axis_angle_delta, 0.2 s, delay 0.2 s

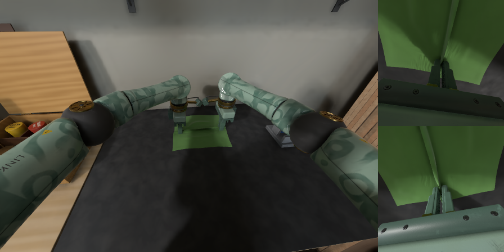R 680 -150 13, 0 0 -100, 99 10 0, 7. L 657 41 13, 0 1 -100, -100 -9 0, 6. Base. Head 0 42. Camera 213 0 437, 74 0 -67, 0 -100 0

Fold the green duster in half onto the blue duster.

right position: 0.1 0.0 0.1; rotation: -0.14 0.96 -0.24 0.1; gripper: 0.7
left position: 0.1 0.1 0.1; rotation: 0.43 0.78 -0.45 0.2; gripper: 0.7
base: 0.0 0.0 0.0
